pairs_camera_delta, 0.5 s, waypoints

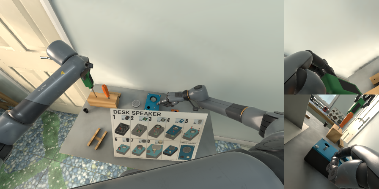R 162 70 805, -29 52 81, -94 -30 -15, 0, tips 35 78 94, 30 110 121, 6 40 64, -13 37 60. L -300 -110 644, -19 59 78, 1 80 -60, 35, tips 18 -18 124, 26 -70 125, 6 -69 124, -14 -43 57. Base. Head -11 54. Camera 734, 0 -58 -81

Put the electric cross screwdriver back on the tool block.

R: position x=+3 y=+8 z=+8 rotation rx=-0.3 ry=+2.0 rz=-1.4 thumb thumb_x=+0 thumb_y=+0 thumb_z=+0 index index_x=-1 index_y=-16 index_z=+5 middle middle_x=+0 middle_y=+0 middle_z=+0 ring ring_x=+0 ring_y=+0 ring_z=+0 | L: position x=+1 y=+29 z=+42 rotation rx=+0.4 ry=+0.0 rz=+0.0 grip=-15 thumb thumb_x=+5 thumb_y=-41 thumb_z=-15 index index_x=-1 index_y=+20 index_z=-7 middle middle_x=+0 middle_y=+18 middle_z=-8 ring ring_x=+0 ring_y=+0 ring_z=+0 | base forward=+0 left=+0 turn_left=+0.0 | head pan=+0.1 tilt=-0.1
